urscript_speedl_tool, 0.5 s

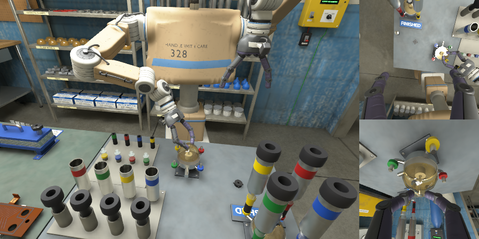R 49 482 582, 50 77 -39, 61 1 80, 20, tips 0 -18 145, 0 19 145. L 216 225 574, 0 100 0, -100 0 -4, 126, tips 0 75 146, 0 -74 147. Base. Camera 1357, 1 54 84, 100 -3 0

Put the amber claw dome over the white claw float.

speedl(in_tool([0.012, 0.001, 0.013, 0.00, 0.00, 0.00]), a=5) # right
rq_move(244) # right
set_thumb([0.000, 0.000, 0.000]) # right
set_index([0.000, 0.000, 0.000]) # right
speedl(in_tool([0.000, 0.000, 0.000, 0.00, 0.00, 0.00]), a=5) # left
rq_move(0) # left
set_thumb([0.000, 0.000, 0.000]) # left
set_index([0.000, 0.000, 0.000]) # left
set_base([0.000, 0.000, 0.000])
